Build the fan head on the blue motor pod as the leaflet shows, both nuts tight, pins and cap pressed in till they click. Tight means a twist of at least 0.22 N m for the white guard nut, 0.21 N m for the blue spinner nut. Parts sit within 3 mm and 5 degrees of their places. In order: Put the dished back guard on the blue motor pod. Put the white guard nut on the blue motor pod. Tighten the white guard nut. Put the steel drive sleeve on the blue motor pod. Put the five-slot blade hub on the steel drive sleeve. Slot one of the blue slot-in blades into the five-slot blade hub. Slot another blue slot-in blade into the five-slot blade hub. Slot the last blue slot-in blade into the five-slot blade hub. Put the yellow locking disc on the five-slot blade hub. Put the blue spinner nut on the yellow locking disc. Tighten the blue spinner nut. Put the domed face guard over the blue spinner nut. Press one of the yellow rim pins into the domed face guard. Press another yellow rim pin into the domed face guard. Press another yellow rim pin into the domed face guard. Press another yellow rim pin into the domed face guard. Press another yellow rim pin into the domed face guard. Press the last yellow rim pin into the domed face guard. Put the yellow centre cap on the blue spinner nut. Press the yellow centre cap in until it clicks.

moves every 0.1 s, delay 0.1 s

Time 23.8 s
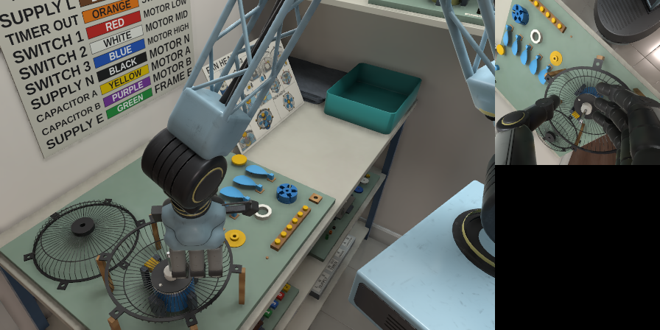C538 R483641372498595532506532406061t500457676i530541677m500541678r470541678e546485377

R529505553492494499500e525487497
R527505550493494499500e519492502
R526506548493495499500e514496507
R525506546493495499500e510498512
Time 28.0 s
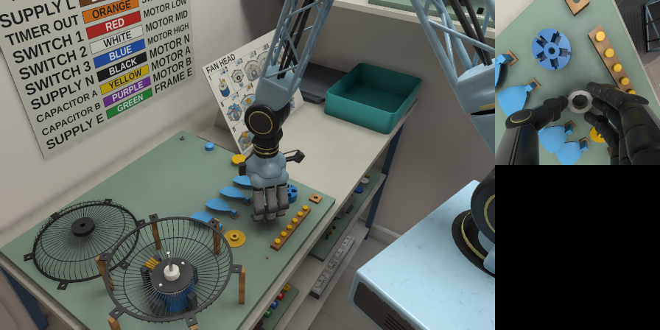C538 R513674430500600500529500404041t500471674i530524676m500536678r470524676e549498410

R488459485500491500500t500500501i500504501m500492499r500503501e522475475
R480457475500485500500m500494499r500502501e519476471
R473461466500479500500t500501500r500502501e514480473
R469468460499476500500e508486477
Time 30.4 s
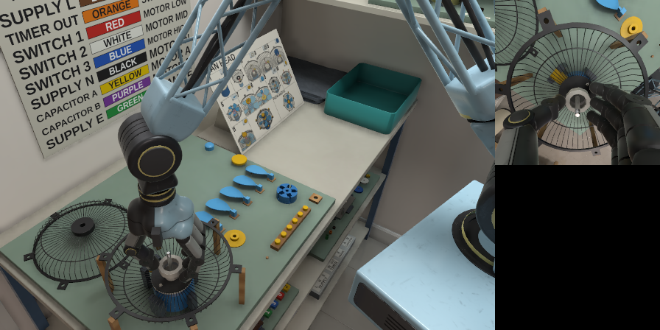C538 R465653368500600500600500506043t500467676i530529677m500533678r470529678e537498394

R500500500t500507499i500498500
R500503500t500504499m500494499
R499505500t500502499i500501500
R499506500m500494499r500501500
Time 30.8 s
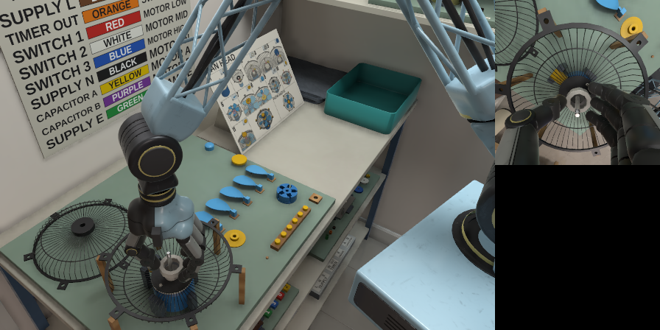C538 R465653368500600500600500506042t500469676i530527677m500534679r470528678e536498394

R500504500t500501500i500502501m500495499
R501502500r500502500
Rt500501500i500502500
R500500500m500496499
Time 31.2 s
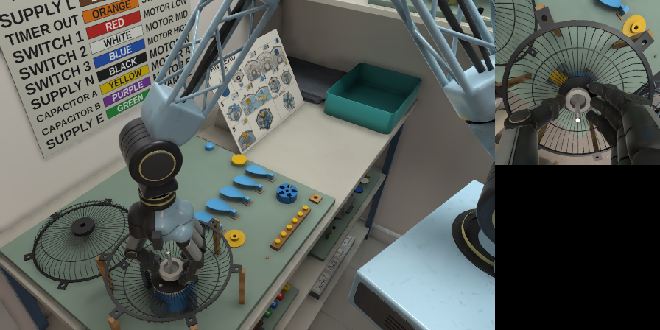C538 R465655368500600500600500506043t500467676i530529678m500533679r470529678e535499395

hold
R500500500
R500503500t500503499m500496499
R500505500500502500500t500504499i500499500r500499500
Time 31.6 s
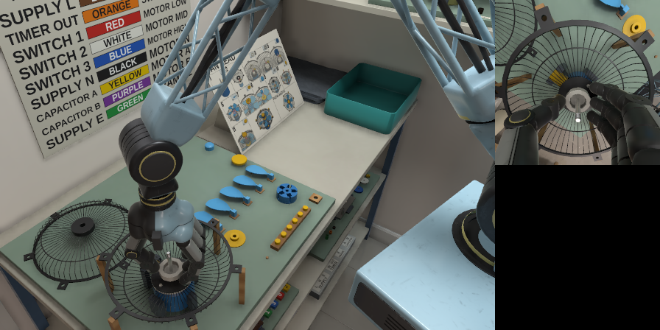C538 R465656368500600500600500506043t500467676i530530678m500533678r470530678e535499395

R500504500500513500500
R501501501500526500500m500495499
R501500501500540500500
R501500500500549500500
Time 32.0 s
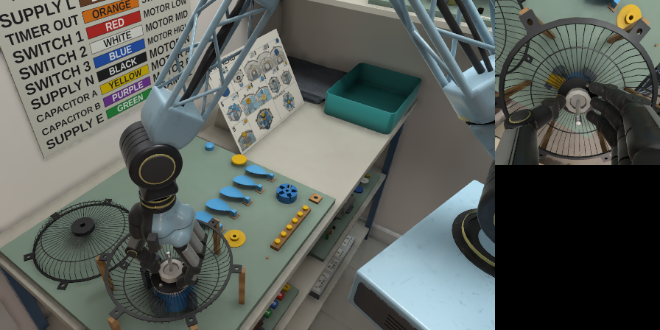C538 R465657368500600500598500479042t500467676i530529678m500533678r470529678e534498390

R501500500500552500500
R501500500500553500500e496493471
R501500500500553500500
R501500500500553499500
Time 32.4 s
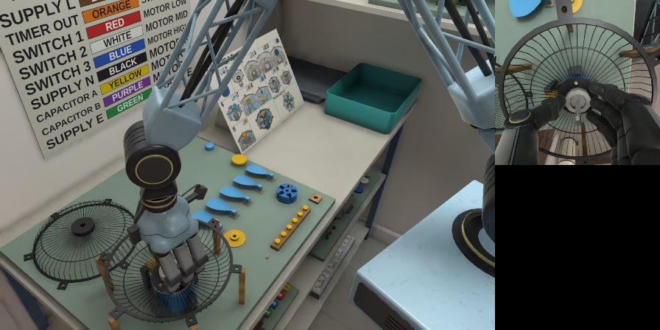C538 R465657368500600500563500422042t500467676i530529678m500533678r470529678e533496381

R501500500500553499500
R501500500500553500500
R501500500501553500500
R501500500501553500500
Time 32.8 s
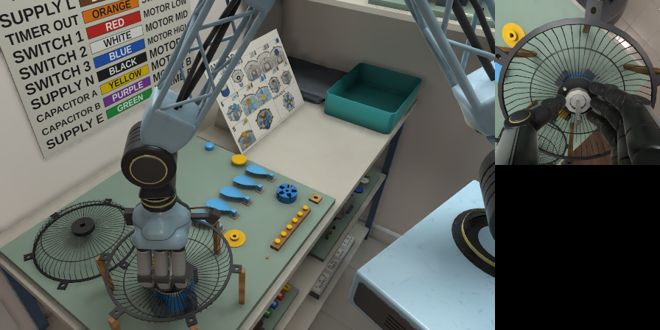C538 R465657368500600499489499401042t500467676i530529678m500533678r470529678e532494371

R500500500500553500500t500503499e496499473
R500500500500553500500
R500500500500553500500
R500500500500552500500
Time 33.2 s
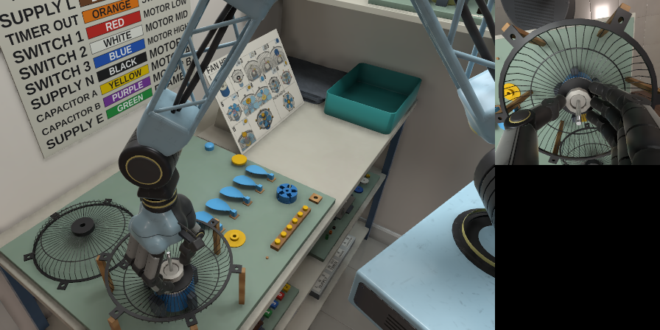C538 R466657368500600499421500438043t500467676i530529678m500533678r470529678e530493360

R500500500501552500500
R500500500501552500500
R500500500500553500500
R500500500500553500500t500504499e496504473
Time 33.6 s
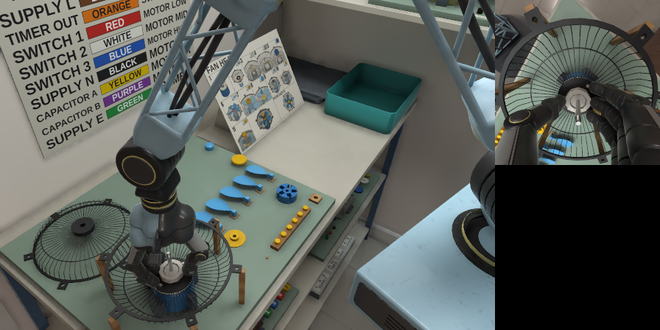C538 R465657367500600500401500512043t500467676i530529678m500533678r470529678e529494350

R500500500500553500500
R500500499501552500500
R500500500501552500500
R499500500501553500500t500505499
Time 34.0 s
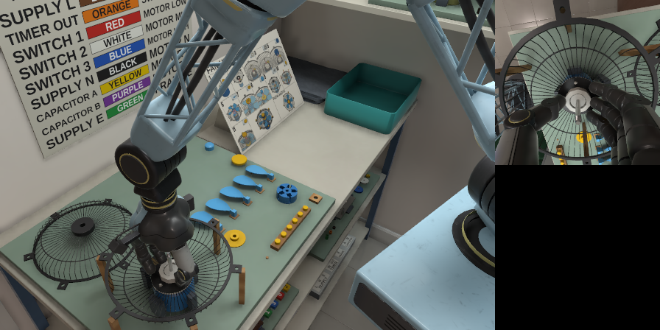C538 R465657367500600499438501579043t500467676i530529678m500533678r470529678e528495339

R499500500500552500500e496509472
R499500501500551501500
R500500501501550501500
R500500501501550500500
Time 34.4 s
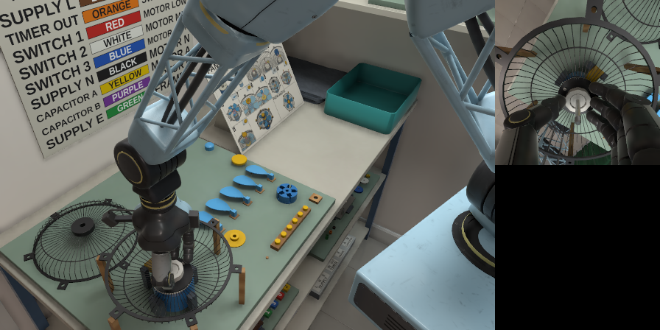C538 R465657367500600499511501599043t500467676i530529678m500533678r470529678e527499328

R500500501500550500500
R500500501500550500500e495514472
R500499501501550500500
R500500501501549500500
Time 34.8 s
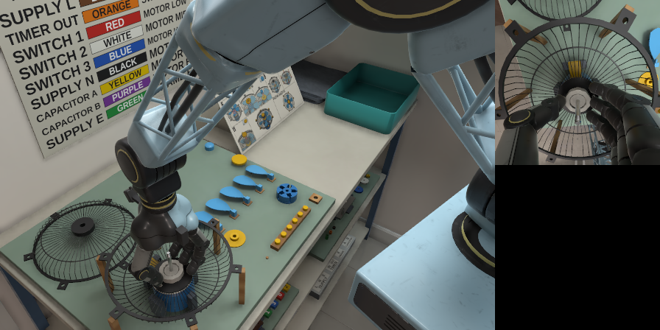C538 R465657367500600499576501565043t500467676i530529678m500533678r470529678e525504316

R501500502500548500500
R501500502500548500500t500503500
R501500501501546500500e496518475
R501501500501539500500
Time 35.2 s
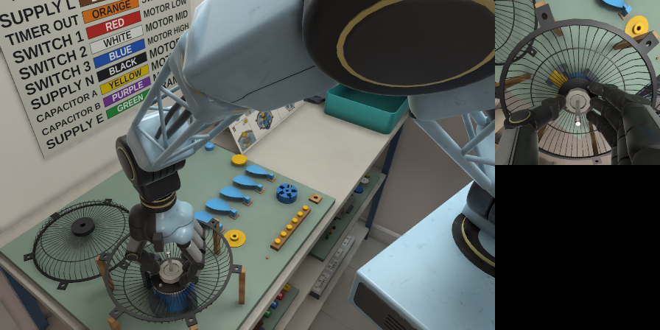C538 R465657368500600499600500498042t500467676i530529678m500533678r470529678e524510306

R501501500500529500500t500502499m500496499
R501501501500515500500i500501500r500501500
hold
hold
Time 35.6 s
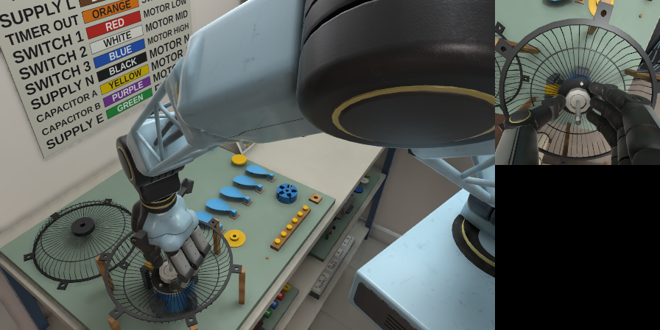C538 R465657368500600500590500456042t500467676i530529678m500533678r470529678e523514299

Rt500504499i500499500m500495499r500499500
R500500500499500500500t500503500i500499500m500497500r500499500
R500499500t500501500i500499500m500499500r500499500
Rt500499500i500501500m500501500r500501500
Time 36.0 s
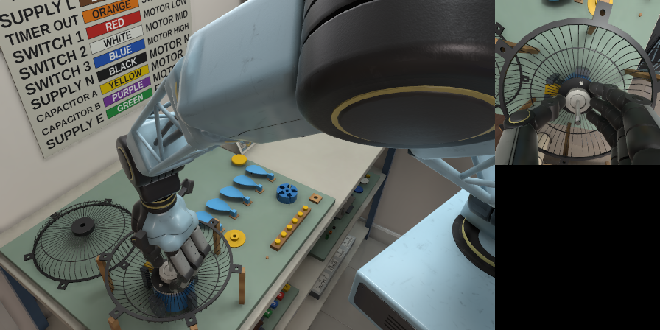C538 R465657368500600499590500456043t500467676i530529678m500533678r470529678e523514300

R500499500i500502500r500502500
R500499500500496500500t500498500i500503500m500501500r500503500
R501499499500483500500m500501500e501496505
R501500499500470500500t500496500i500505500m500504500r500505500
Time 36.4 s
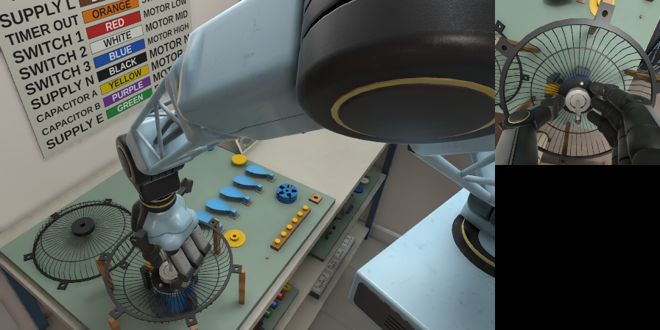C538 R465657367500600499592500461045t500466676i530531678m500534678r470531678e523514300

R500500499500461500500t500495500i500506500m500504500r500506500
R500500500500456500500
R500499500500453500500m500501500r500503500
R501499500500452500500e504486523
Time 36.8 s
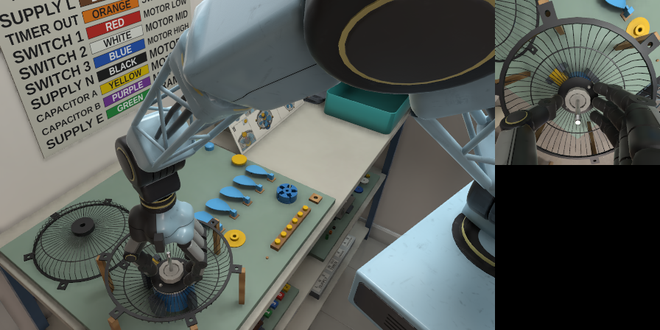C538 R465657367500600499598500519053t500461676i530537678m500538678r470536678e524509307

R500500501500452500500
R500500500500452500500
R500499500500452500500
R501499500500451500500e504489525
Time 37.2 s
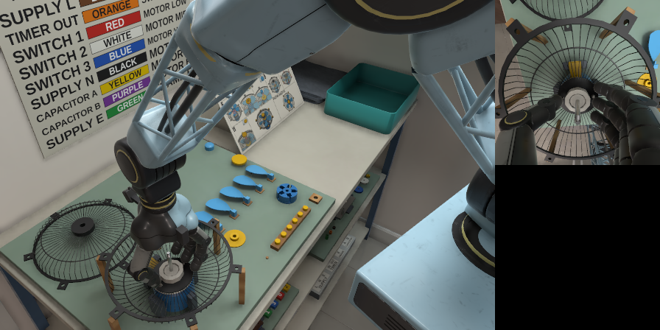C538 R465657367500600500561500579054t500461676i530537678m500538678r470537678e526503318

R501500500499450500500
R500500500499450500500
R500499501500449500500e503492525
R500499500500448500500
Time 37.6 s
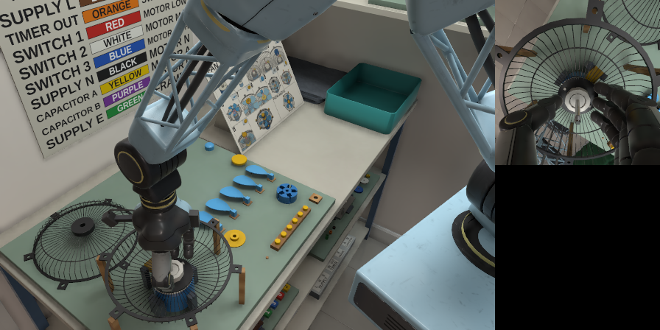C538 R465657367499600499491501600054t500461676i530537678m500538678r470537678e527498329

R500500500500448500500
R500500501499448500500
R501500500499447500500e503495525
R500499500500447500500
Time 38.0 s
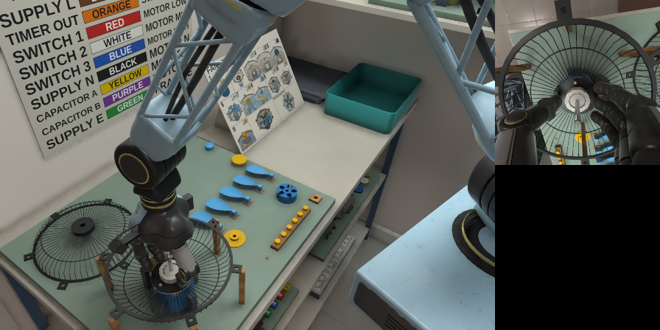C538 R465657367500600499423500564054t500461676i530537678m500538678r470537678e528495340

R500499500500447500500
R501499501500447500500
R501500501500448500500
R500500500500448500500
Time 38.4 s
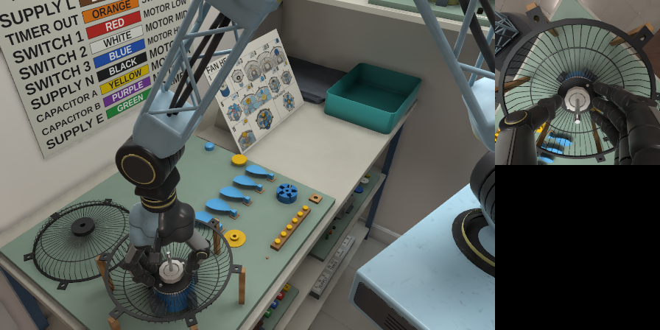C538 R465656368500600500400500490054t500461676i530537678m500538678r470537678e530493351

R500500500500447500500
R500500500499447500500e503500523
R500500500499448499500
R500500500500447500500
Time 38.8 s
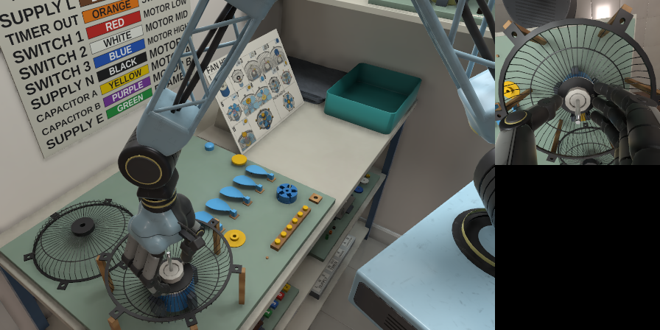C538 R465657368500600499437499422054t500461676i530537678m500538678r470537678e531493361

R500500501500447500500
R501500500500448500500
R500500500500448500500
R501500500500447500500
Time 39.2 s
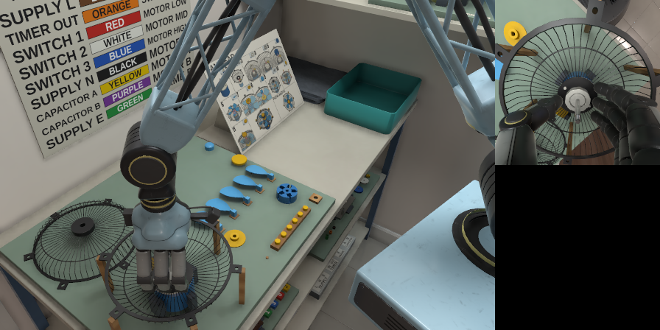C538 R465657368500600500520500402054t500461676i530537678m500538678r470537678e532494374

R501500500499447500500e503504524
R500500500499447500500
R499500500500447500500
R500500500500448500500
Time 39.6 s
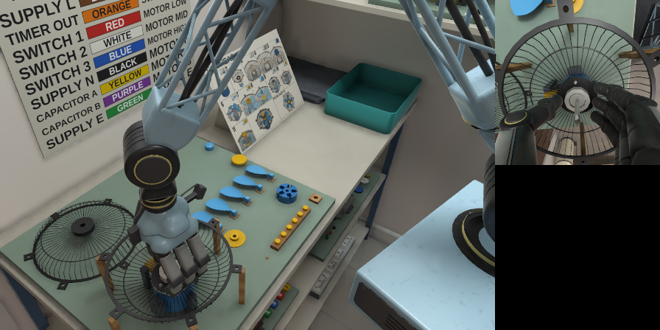C538 R465657368500600500578500438054t500461676i530537678m500538678r470537678e533496382

R501500500500452500500
R501500500500460500500
R500500500499472500500
R500500500499486500500
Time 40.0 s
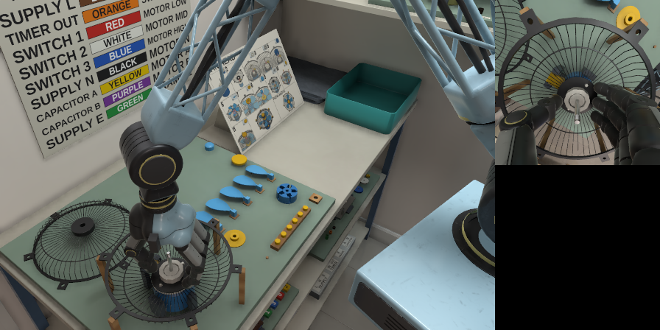C538 R465657368500600501600500499054t500461676i530537678m500538678r470537678e534499392

hold
hold
hold
R500500501t500503500i500497500m500496499r500497500
Rt500505500i500496500m500494499r500495500
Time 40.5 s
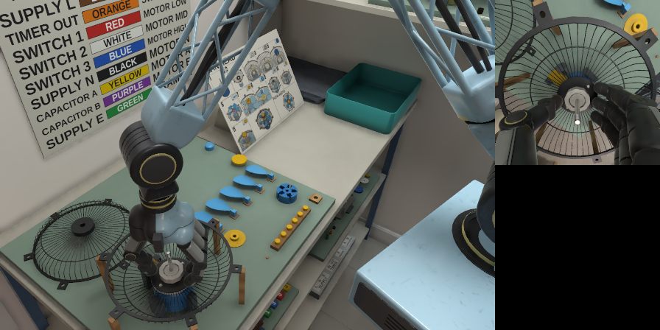C538 R465657368500600500600500506054t500461676i530537678m500538678r470537678e534500395

R500501500t500505500i500496500m500495500r500495500
Rt500505500i500496500m500496500r500495500
R500500500t500505500i500496500m500496500r500496500
R500499500500503500500t500503499i500499500m500498500r500499500
